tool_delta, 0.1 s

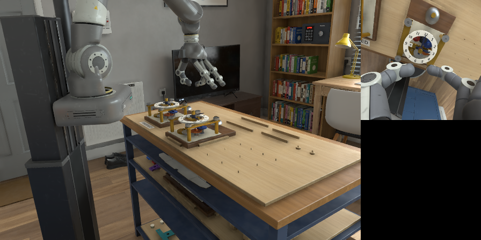R 43 216 1177, 1 100 1, 76 0 -65, 23, tips 0 -24 158, 30 124 157, 0 22 161, -30 125 157. Base. Camera 461, -1 30 95, 100 5 0

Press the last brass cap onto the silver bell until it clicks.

R497498503500498500501t500500500i500500500m500500500r500499500 B500500500
